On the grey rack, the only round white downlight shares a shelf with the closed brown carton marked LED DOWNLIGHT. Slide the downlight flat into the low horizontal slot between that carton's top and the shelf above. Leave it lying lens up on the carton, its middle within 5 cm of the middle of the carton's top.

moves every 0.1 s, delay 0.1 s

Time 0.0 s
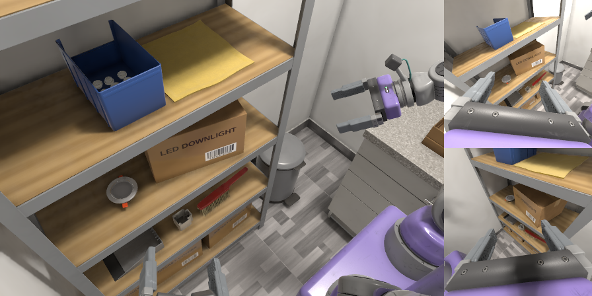C552 R565646390413549509506492599094e669594336 L481630295484536592590543498094e561589255

hold
L497504505498499499500
L493511514494496498500
L488518523489494497500
L484523529486492496500
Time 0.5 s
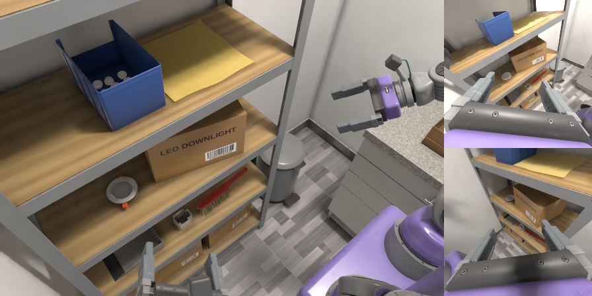C552 R565646390414549509506492599094e669594336 L479633299482543589591541499094e561589256

L482528533486490497500
L481532535486490497500
L480533535487491497500
L479535534488492498500
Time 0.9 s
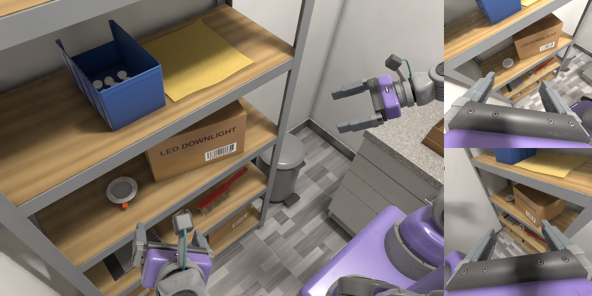C552 R565646390413549509506492599094e669594336 L471646314474561575593536503094e558588259

L479536532491492499500
L479537531493493499500
L480537531495494499500
L479538531496495500500
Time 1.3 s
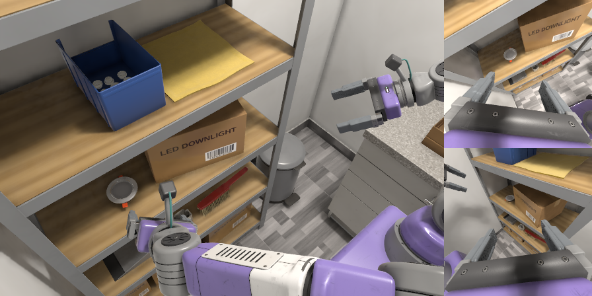C552 R565646390413549509506492599094e669594336 L462662328468571563593535509094e545588264

L479539530498496500500
L478539529499497499500
L478540527500497499500
L479540527501497499500
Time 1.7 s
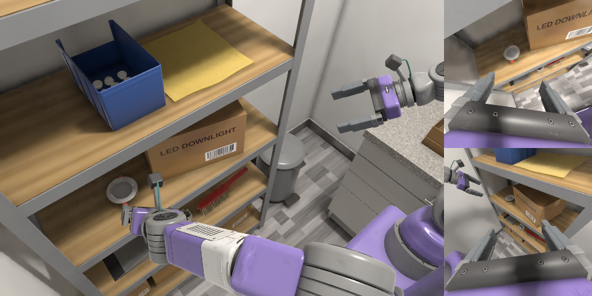C552 R565646390413549509506492599094e669594336 L452679342465573559593534513094e527594271

L479541526502497498500
L478541526504497497500
L478542526506498497500
L478542525509498497489
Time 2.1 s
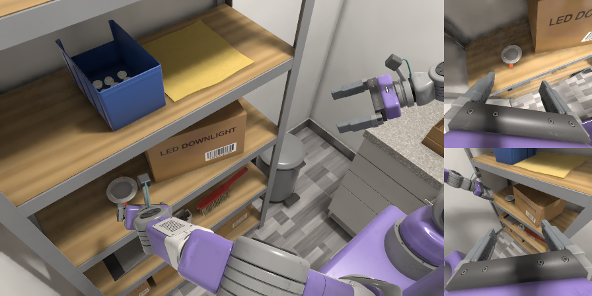C552 R565646390413549509506492599094e669594336 L443697354466572560594530518094e508605278

L478539522513497496500
L479534517517497495477
L481528513518497496500
L484522509518496498487
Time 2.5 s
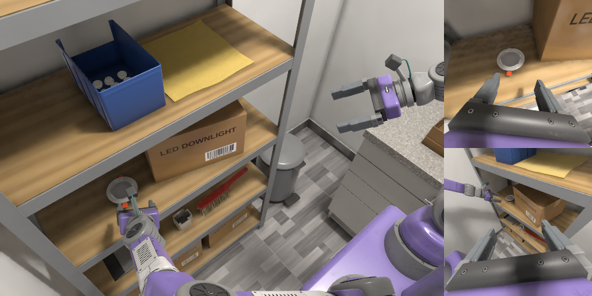C552 R565646390413549509506492599094e669594336 L435713363468561573595518526071e490631272

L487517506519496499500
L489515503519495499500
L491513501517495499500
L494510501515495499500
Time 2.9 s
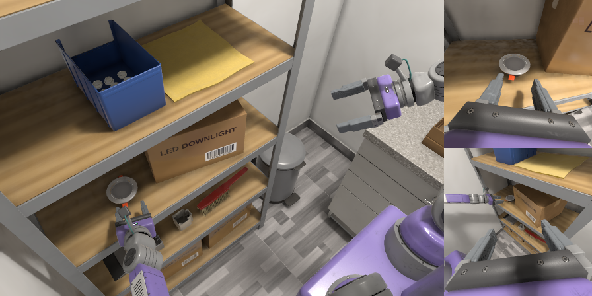C552 R565646390413549509506492599094e669594336 L429721366464540584593507536060e485663258

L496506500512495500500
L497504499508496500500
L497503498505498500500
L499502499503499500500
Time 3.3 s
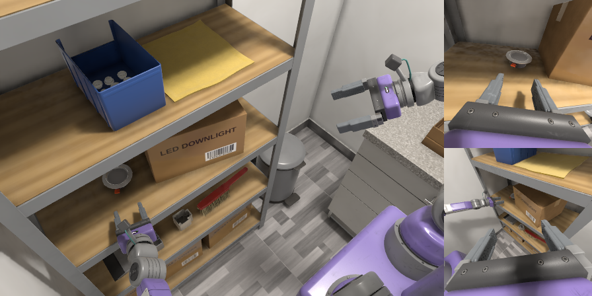C552 R565646390413549509506492599094e669594336 L428723366459527587591501542060e489684254

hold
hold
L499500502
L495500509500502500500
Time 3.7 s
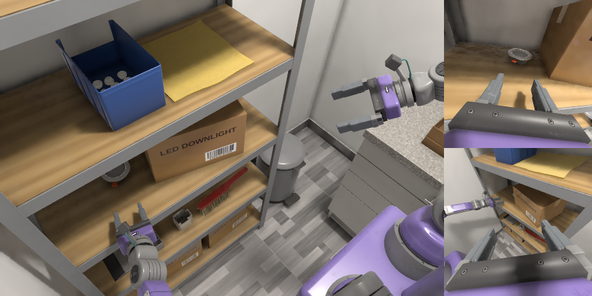C552 R565646390413549509506492599094e669594336 L427724366459526587590500543060e490687253

L490500517500503500500
L485500524500505500500
L483500527500506500500e486483540
L484498525500505500500
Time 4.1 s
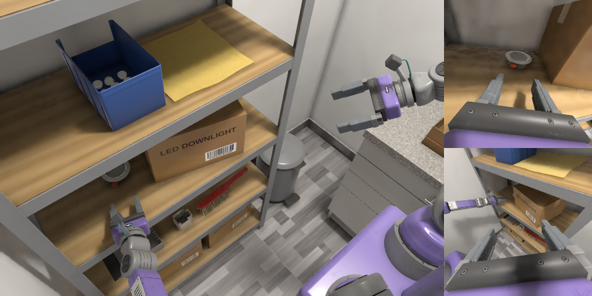C552 R565646390413549509506492599094e669594336 L422724374464526590593500537060e485682263

L487499521499504500500
L490499515499503501500
L493499511500502500500
L496500506
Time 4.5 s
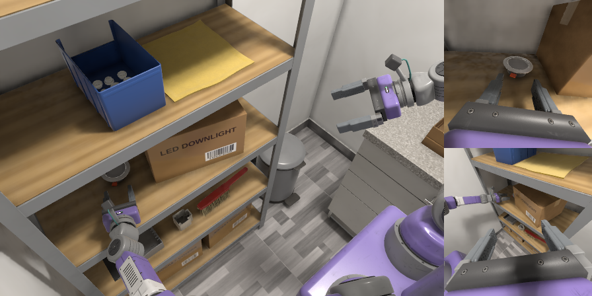C552 R565646390413549509506492599094e669594336 L417723382470526592595500531060e482678278

hold
L500501500
hold
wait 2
L497505508500501501503
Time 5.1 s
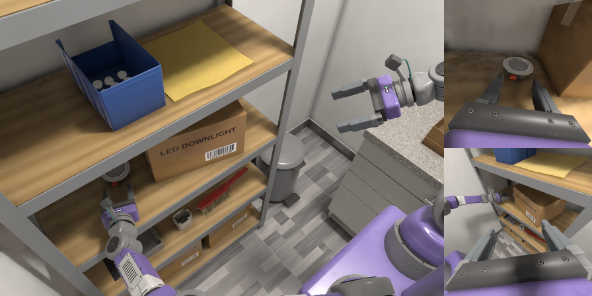C552 R565646390413549509506492599094e669594336 L417723384470526592595500531060e482677281

L493510516
L493510519
L494507517500500500494
L495503514
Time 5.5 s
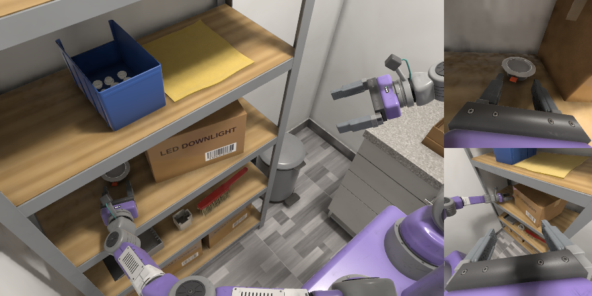C552 R565646390414549509506492599094e669594336 L414726389471526592595501530061e483681289

L496502511
L498501506
L499501502
hold
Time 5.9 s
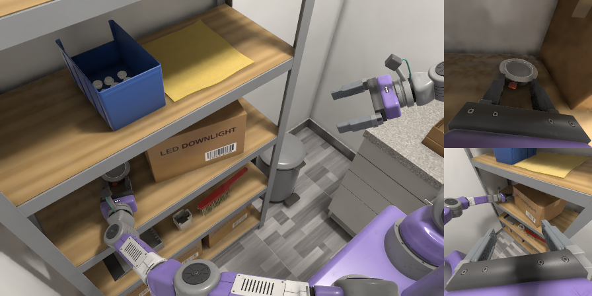C552 R565646390414549509506492599094e669594336 L413728394471526592595500530054e484683297

L500500500500500500460
L500500500500500500460
L500500500500500500461
hold
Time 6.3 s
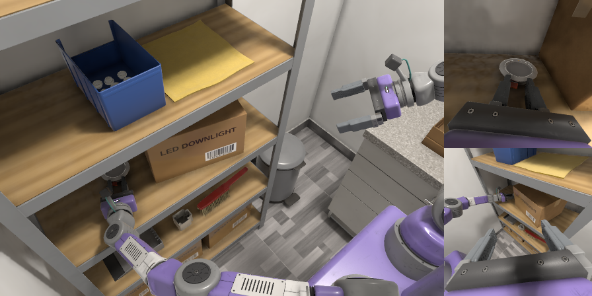C552 R565646390413549509506492599094e669594336 L413728394471526592595500530025e485683298

hold
hold
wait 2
L501489499500499500500
L503478498500497500500
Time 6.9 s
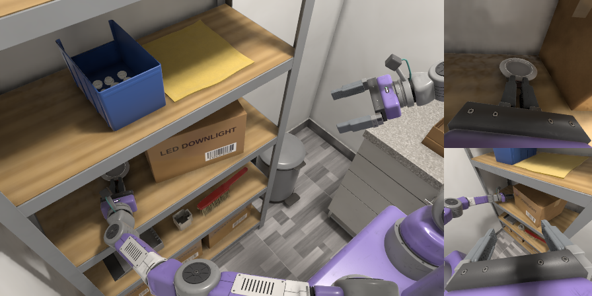C552 R565646390413549509506492599094e669594336 L413728394471526592595501530014e485683298

L508471494500493500500
L514470492500490499500
L518469490501488499500
L520468490501487500500
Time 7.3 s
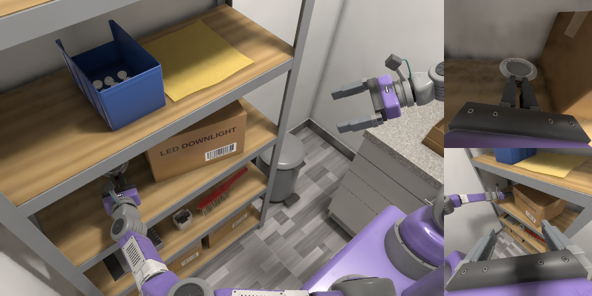C552 R565646390413549509506492599094e669594336 L416717392461527588592500540014e482676284

L517470489500487501500
L514473490500489500500
L510480493501492500500
L507487496501494500500
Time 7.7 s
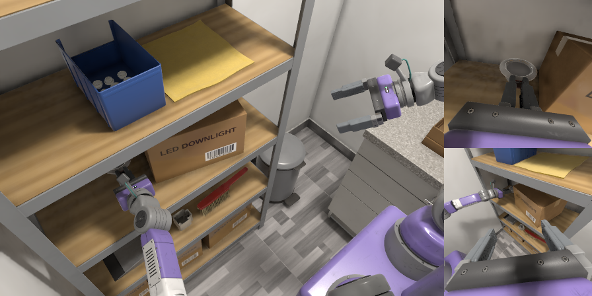C552 R565646390413549509506492600094e669594336 L424704387445527579582500557014e485687271

L504494498
L502498500500499500500
hold
hold
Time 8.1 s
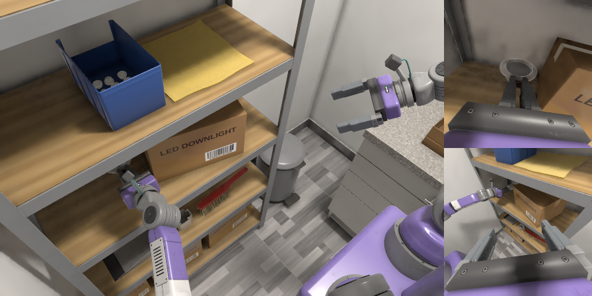C552 R565646390413549509506492599094e669594336 L426700385441527576579500561014e486689270

hold
L507489495501500501500
L514477491
L516467491
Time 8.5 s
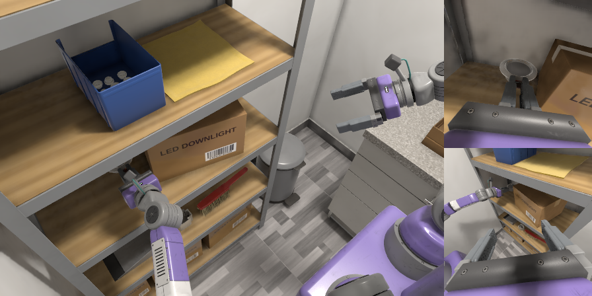C552 R565646390414549509506492599094e669594336 L428697384441526576579500561014e486689269

L516462494
L516460500
L516462507
L522469516
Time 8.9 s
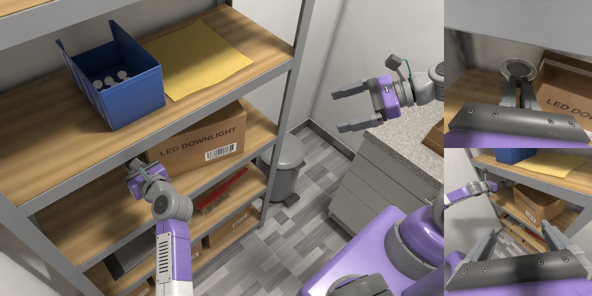C552 R565646390413549509506492599094e669594336 L435680382441526576579500561014e484679265

L529479524
L534490528
L537498530
L538501530
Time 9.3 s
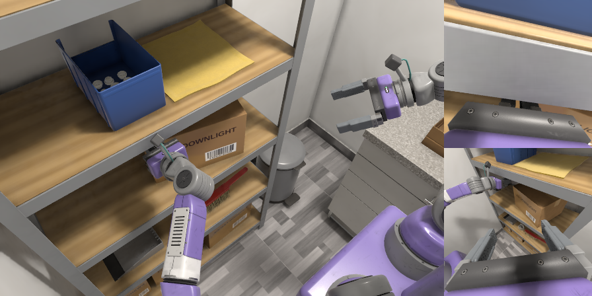C552 R565646390414549509506492599094e669594336 L448673393441526576579500562014e482674273

L539501530
L539502530e502507538
L537501530
L534503529
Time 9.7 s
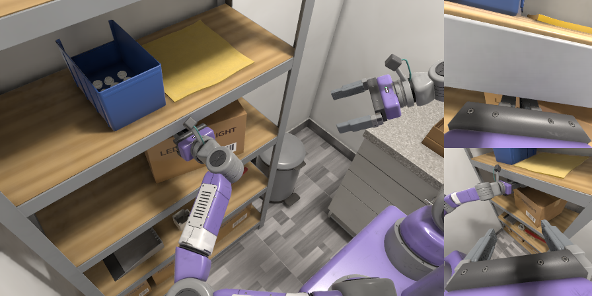C552 R565646390414549509506492599094e669594336 L466674406441526576579500561014e482676289

L530503528
L525505525
L520505522
L514507517
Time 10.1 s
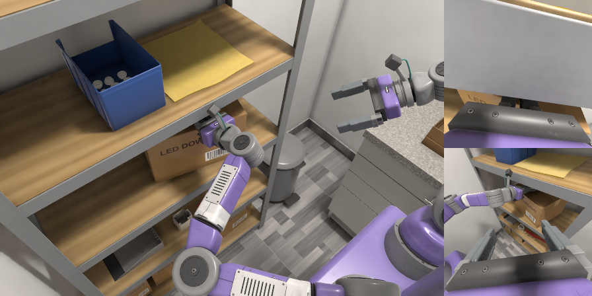C552 R565646390414549509506492599094e669594336 L478675418441526576579500562014e485677304

L510507512
L505504506
L502501502
hold
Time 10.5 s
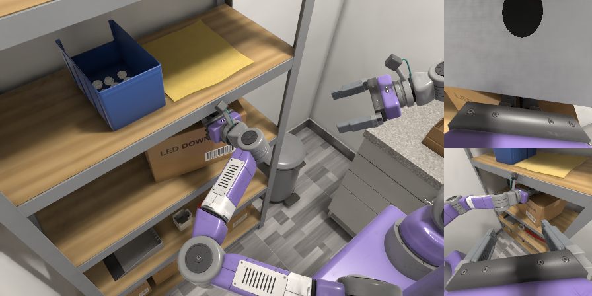C552 R565646390413549509506492599094e669594336 L482677422440525576579500562014e487678310

hold
L500501500500500500510
hold
hold
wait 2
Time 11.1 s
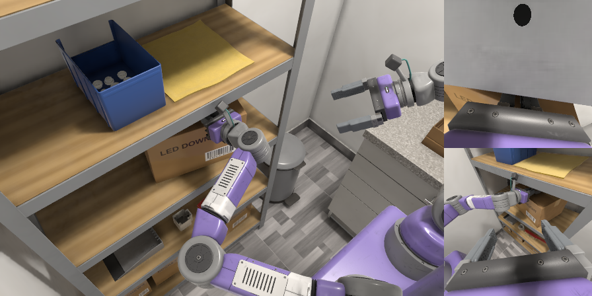C552 R565646390413549509506492599094e669594336 L482678422440525576579500562023e487678310

hold
L498499502502500501500
L496498505505500504500
L494497507507500506500
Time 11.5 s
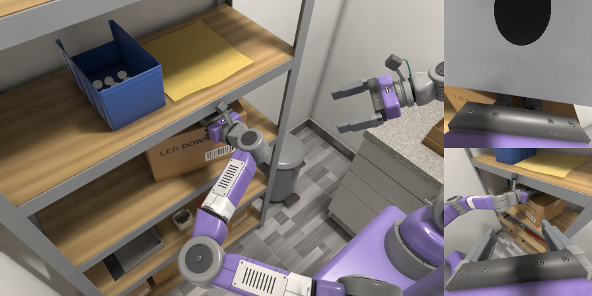C552 R565646390413549509506492599094e669594336 L481677423440523577579500562024e487678310

L493495508509500507500
L494496507510500508500
L495497506509501507500
L500496499506500505519
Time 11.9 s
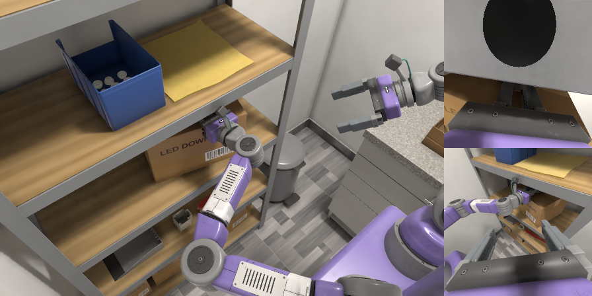C552 R565646390413549509506492599094e669594336 L479676426439506579579500561024e488683310

L511496487502500502500e499507492
L519496477497500498535e496501488
L522497471492500494500
L523498471489500491540
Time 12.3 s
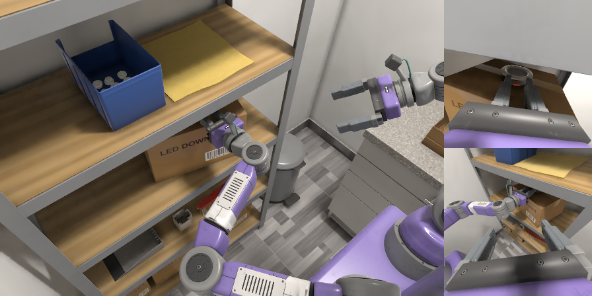C552 R565646390413549509506492599094e669594336 L484674419439505579579500561036e488686307

L521501474487500489531
L519501477486500489530
L517501479486500490500
L515501482488500491507
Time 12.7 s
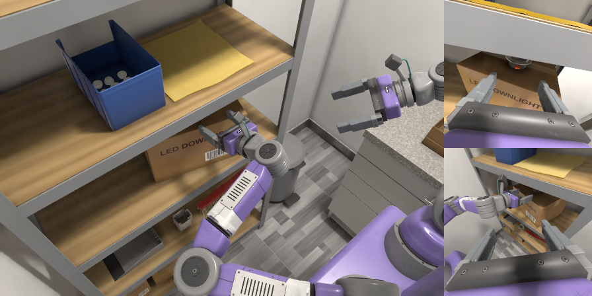C552 R565646390413549509506492599094e669594336 L493674408442529576579500561088e485679305

L511501487491500493500
L507501492494500496500
hold
hold
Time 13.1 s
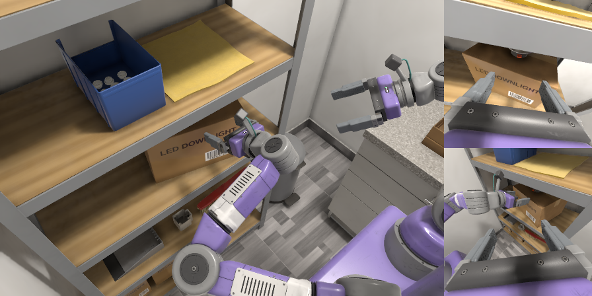C552 R565646390413549509506492599094e669594336 L497675403445543572579500561094e485675305

hold
hold
hold
hold
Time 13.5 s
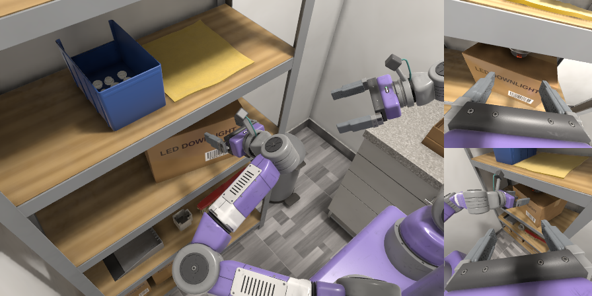C552 R565646390413549509506492599094e669594336 L497675403445543572579500561094e485674306

hold
hold
hold
hold
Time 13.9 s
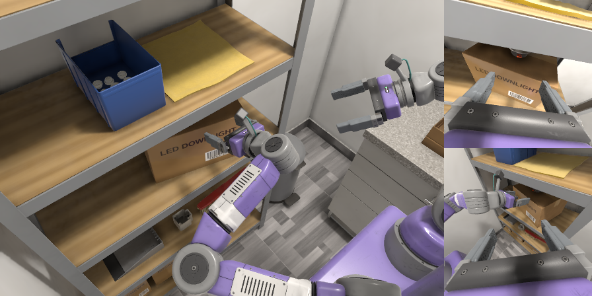C552 R565646390413549509506492599094e669594336 L497675403445543572579500561094e485674306

done
